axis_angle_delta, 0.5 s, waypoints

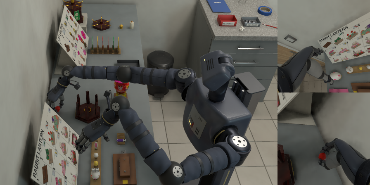R 681 -518 37, 0 0 -100, 91 41 0, 20, tips 15 28 124, 23 63 125, 6 63 125, -10 40 59, -21 40 53. L 611 20 342, 0 0 -100, -100 0 0, 96, tips 15 12 123, 21 -106 124, 4 -106 125, -13 -107 122, -28 -104 102. Base. Camera 804 872 1429, -30 -67 -68, -93 35 6

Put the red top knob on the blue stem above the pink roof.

right position: -2.7 -0.3 10.3; rotation: -0.05 0.00 -1.00 4.4; gripper: 0.6; thumb: 0.1 1.0 -0.2; index: -0.1 -0.6 -0.2; middle: 0.0 -0.5 -0.2; ring: 0.0 0.1 -0.2; little: 0.0 0.1 -0.2
left position: -0.1 0.0 0.0
base: 0.0 0.0 0.0
